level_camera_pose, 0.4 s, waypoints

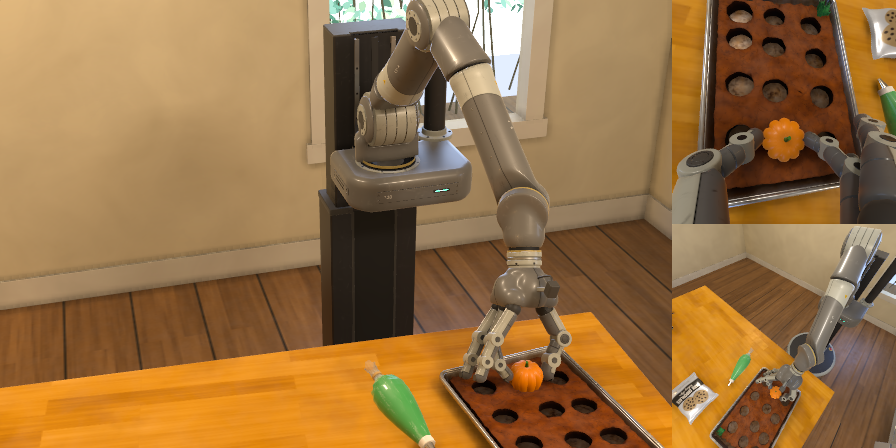R 316 970 1361, -1 86 -51, -96 -14 -23, 51, tips 0 -39 176, 30 99 175, 0 35 178, -30 99 175. Camera 1932, -1 45 89, 100 1 0
R579742590499586449404486477051t500500500i500500500m500500500r500500500

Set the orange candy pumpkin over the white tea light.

R579742590499586450404486477053t500498500m500502500
